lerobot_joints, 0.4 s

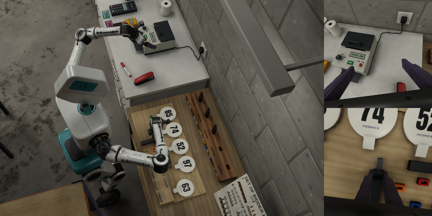R joints 100 48 -115 118 88 -71 -99, 391 -203 22, 0 1 -100, -22 -97 -1, 25. L joints 113 46 -82 88 76 -90 -132, 618 292 361, 61 9 -79, 14 -99 0, 128. Torso joints 342. Base. Camera -86 -936 2058, 27 39 -88, 86 -51 4
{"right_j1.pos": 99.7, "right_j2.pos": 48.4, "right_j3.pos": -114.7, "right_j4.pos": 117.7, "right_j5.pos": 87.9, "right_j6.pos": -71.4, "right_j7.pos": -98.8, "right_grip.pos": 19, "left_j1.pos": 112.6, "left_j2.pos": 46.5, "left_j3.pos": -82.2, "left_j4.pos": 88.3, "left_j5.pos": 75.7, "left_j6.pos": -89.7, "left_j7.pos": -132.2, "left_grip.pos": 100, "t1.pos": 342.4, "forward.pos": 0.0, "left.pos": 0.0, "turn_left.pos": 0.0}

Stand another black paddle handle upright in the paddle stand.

{"right_j1.pos": 102.7, "right_j2.pos": 49.1, "right_j3.pos": -115.2, "right_j4.pos": 119.6, "right_j5.pos": 87.8, "right_j6.pos": -72.1, "right_j7.pos": -97.7, "right_grip.pos": 0, "left_j1.pos": 112.5, "left_j2.pos": 46.6, "left_j3.pos": -82.2, "left_j4.pos": 88.6, "left_j5.pos": 75.7, "left_j6.pos": -89.6, "left_j7.pos": -132.0, "left_grip.pos": 100, "t1.pos": 343.8, "forward.pos": 0.0, "left.pos": -0.1, "turn_left.pos": 0.0}
